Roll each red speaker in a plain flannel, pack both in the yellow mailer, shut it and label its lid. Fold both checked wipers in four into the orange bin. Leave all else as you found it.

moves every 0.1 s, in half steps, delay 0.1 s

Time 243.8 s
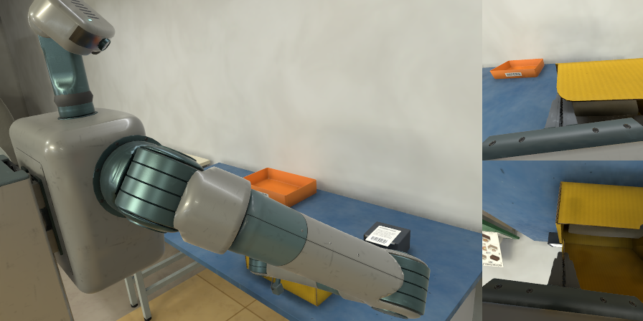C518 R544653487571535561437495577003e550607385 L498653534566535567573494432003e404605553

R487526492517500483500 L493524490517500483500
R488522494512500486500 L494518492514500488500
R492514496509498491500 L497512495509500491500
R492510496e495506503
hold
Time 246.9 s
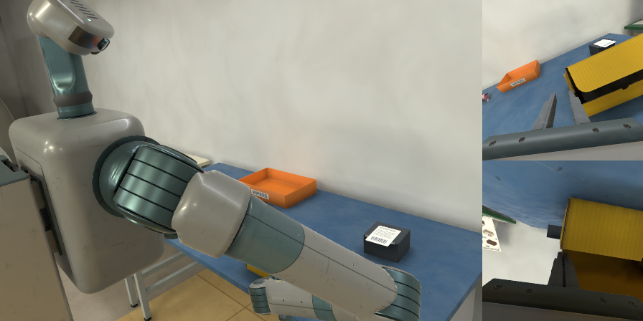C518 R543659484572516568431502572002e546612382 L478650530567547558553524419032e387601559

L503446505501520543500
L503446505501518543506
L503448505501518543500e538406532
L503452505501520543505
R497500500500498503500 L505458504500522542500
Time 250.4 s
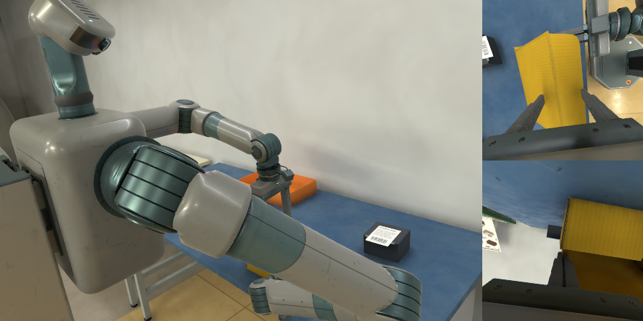C518 R543659484572516568431501572002e547612382 L510641505506600506428508431091e442554554

L496516498505500494493
L498516497505500494495
L499512498
L499506498502500496500
R497500500498498501515
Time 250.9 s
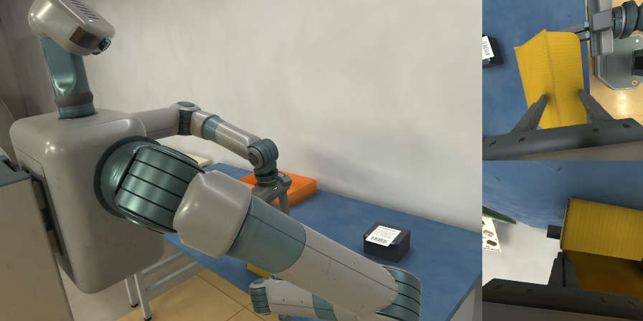C518 R543659484572516568431501572002e547612382 L509644504509599509428513432082e442556554

L497500500
L497500500
hold
R495496496
R476494480
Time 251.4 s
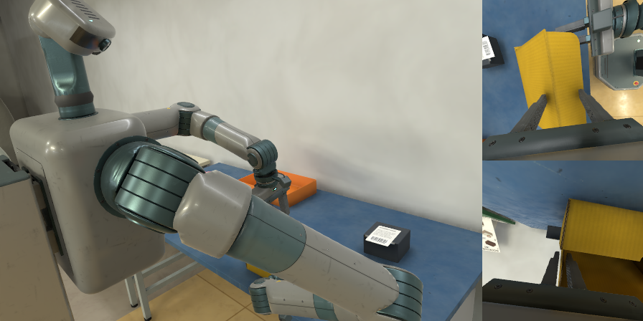C518 R543659484571517568430502572017e547612382 L509644504510599509428513432082e442556554

R455490461
R438486444e487516475
R435482436498500501500e490512473
R462482439489500505500e507490468
R494484443476500512497e525466463
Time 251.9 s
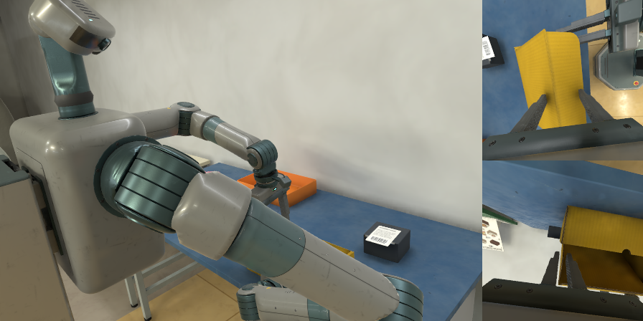C518 R534657475571518569430502572017e545614378 L509644504510599509428513432082e442556554

R523484447464500516500e541440458
R536486450458498517500e548424456
R534486461457492516500e550416460
R530484474458484513500e548410468
R527484486458480510500e548406478
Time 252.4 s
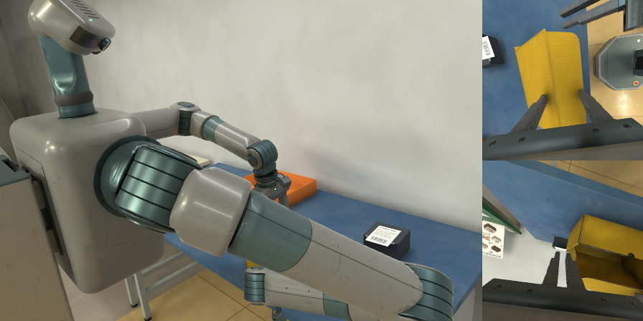C518 R539655466567541563428512568014e552604370 L509644504510599509428513432082e442556554

R529482496458478510497e547400486
R534482503458478510500e542398497
R537482511458478510497
R540484515458476510500
R543484519458476510500
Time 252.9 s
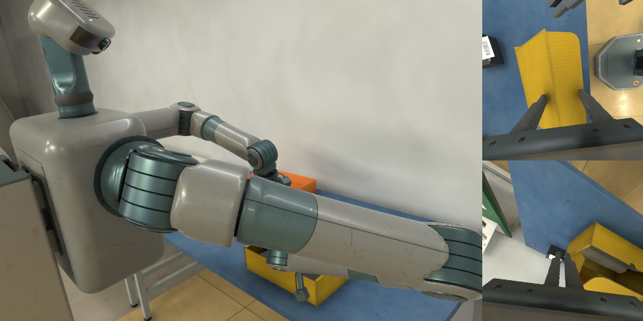C518 R546652466554562557418525551011e561584367 L509644504510599509428513432082e442556554

R543486523457476511500
R545488525457478511500
R541492527459478512503e520404552
R541496530459476512500e514412561
R540498535465470510496
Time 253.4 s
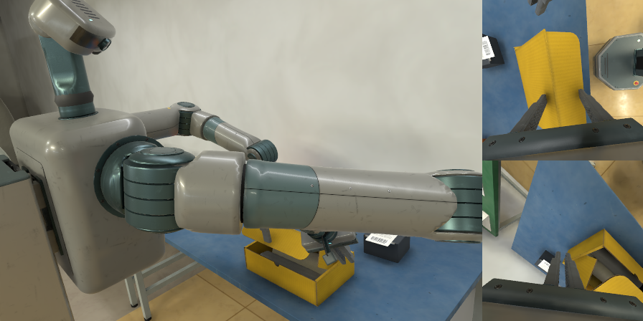C518 R555650471541580544409531528014e566565373 L509644504510599509428513432082e442556554

R543500543471464511500
R545502554475460510500
R551504562480458509497
R553506571480458509500
R554506572480458509500
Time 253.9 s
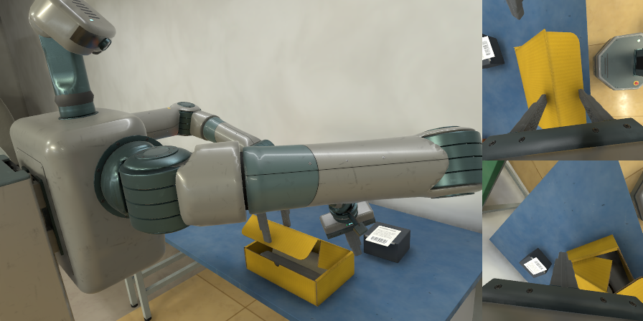C518 R564651481525590535404528498000e568552383 L509644504510599509428513432082e442556554

R551506574480458509500e490476596
R544508572481456508500e485492596
R533510567481456508500
R521512561481456508500
R503512557487460509500
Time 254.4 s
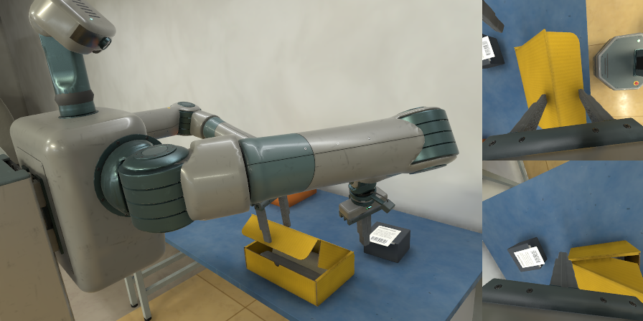C518 R574654495510596527408519466000e565547400 L509644504510599509428513432082e442556554

R486514556493464507500
R464520567500468507500
R446524583506472505500e472544571
R428530598509474506500
R416536606509476506500
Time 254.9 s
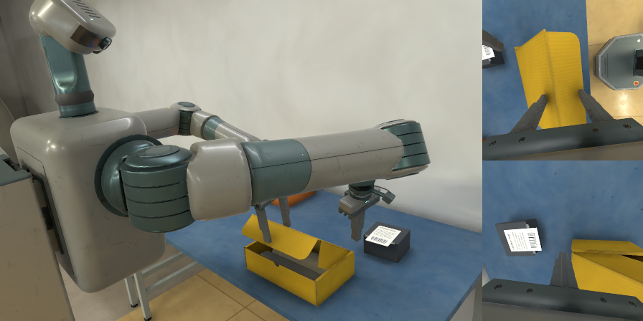C518 R569658509498597525418513445000e561555414 L509644504510599509428513432082e442556554

R412538607508478504500
R413542599508482504500e448560589
R419542582507488503500e450548578
R428540564
R439534546
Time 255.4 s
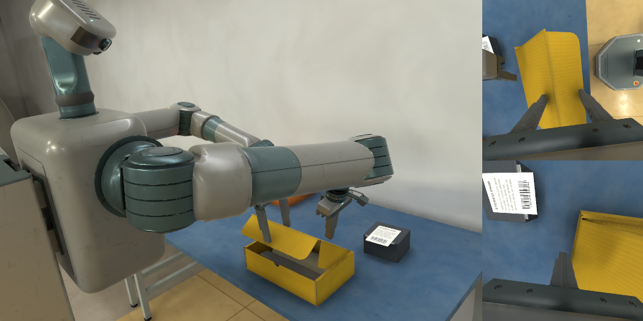C518 R552666528491595529425513435000e552565430 L509644504510599509428513432082e442556554

R453526531
R468516518
R483508507
hold
hold
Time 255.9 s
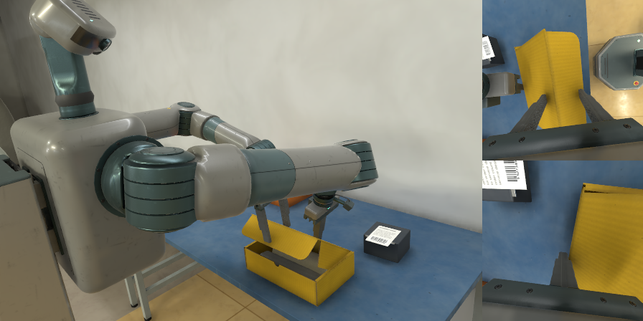C518 R545671534491595529426513435000e546569437 L509644504510599509428513432082e442556554

hold
L499502498505500497500
L500504500509500491496
L500506500512500486500
L500508500516500481494
L501510502519500479500
